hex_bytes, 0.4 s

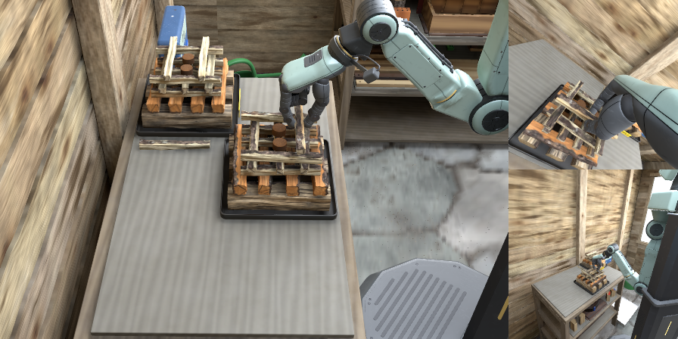R 100 828 1026, -4 100 0, -100 -4 2, 5, tips 20 39 148, 21 71 150, 8 54 76, -13 52 67. Base. Camera 1015, 1 69 73, 100 -1 0

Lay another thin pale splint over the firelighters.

7F97FE8AB8018017ADFFF800800800800800800800800800800800800800800800
